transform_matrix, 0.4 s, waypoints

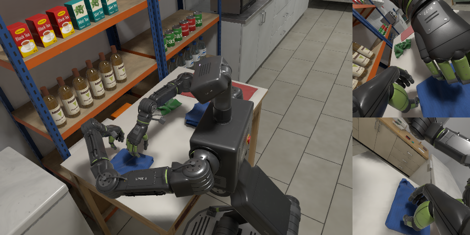R 407 27 929, 0 2 -100, 26 96 2, 37, tips 15 21 124, 21 73 126, 4 73 125, -12 73 121, -27 75 109. L 545 22 931, 1 -1 -100, 2 100 -1, 37, tips 15 -21 124, 21 -73 125, 4 -73 125, -12 -74 121, -27 -75 110. Base. Camera -188 745 1872, 36 -68 -64, -91 -40 -10
right matrix: -0.965 0.263 0.000 0.407 0.263 0.965 0.018 0.027 0.004 0.017 -1.000 0.929; gripper: 0.037; thumb: 0.015 0.021 0.124; index: 0.021 0.073 0.126; middle: 0.004 0.073 0.125; ring: -0.012 0.073 0.121; little: -0.027 0.075 0.109
left matrix: -1.000 0.016 0.008 0.545 0.016 1.000 -0.007 0.022 -0.008 -0.006 -1.000 0.931; gripper: 0.037; thumb: 0.015 -0.021 0.124; index: 0.021 -0.073 0.125; middle: 0.004 -0.073 0.125; ring: -0.012 -0.074 0.121; little: -0.027 -0.075 0.110
base: 0.000 0.000 0.000

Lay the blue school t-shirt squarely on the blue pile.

right matrix: -0.962 0.274 0.020 0.404 0.275 0.957 0.092 -0.003 0.006 0.094 -0.996 0.919; thumb: 0.015 0.020 0.124; middle: 0.004 0.074 0.125; little: -0.028 0.075 0.109
left matrix: -1.000 0.012 0.005 0.541 0.012 0.997 0.070 -0.006 -0.004 0.070 -0.998 0.922; index: 0.021 -0.074 0.125
